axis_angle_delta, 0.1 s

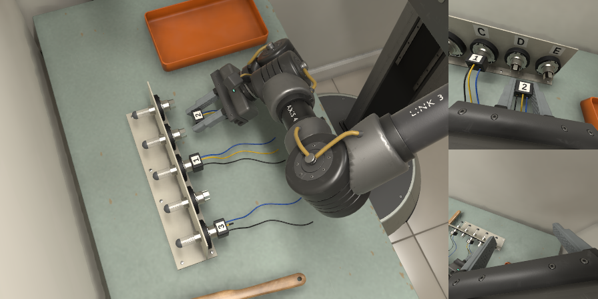R 610 -273 352, 60 32 -73, 50 -86 3, 110. L 487 -14 52, 83 -5 -55, -5 -100 0, 29. Camera 663 456 1016, -19 -36 -91, -92 40 3

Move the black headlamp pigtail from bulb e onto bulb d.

right position: 0.0 -0.1 0.0
left position: 0.8 1.6 0.0; rotation: 0.63 0.25 0.74 0.2; gripper: 0.0
